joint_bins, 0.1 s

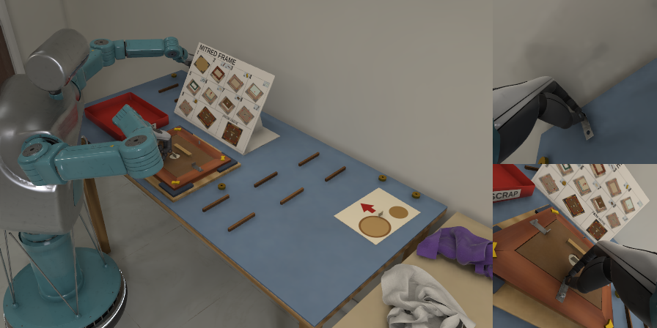R joints 123 26 -98 134 62 -75 86, 444 -17 46, 0 -1 -100, 88 47 -1, 0, tips 15 39 124, 16 55 125, 7 44 67. L joints 110 73 -96 70 59 -53 50, 630 642 24, 10 9 -99, -74 -66 -13, 0, tips 15 -39 124, 16 -52 126, 6 -44 67. Torso joints 123. Base. Camera 487 -1375 973, 15 80 -58, 98 -18 0

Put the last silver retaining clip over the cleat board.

128 128 128 128 128 128 128 0 128 127 128 128 129 128 128 128 128 132 132 130 136 127 121 128 0 128 128 128 128 128 128 128 128 128 128 128 128 128
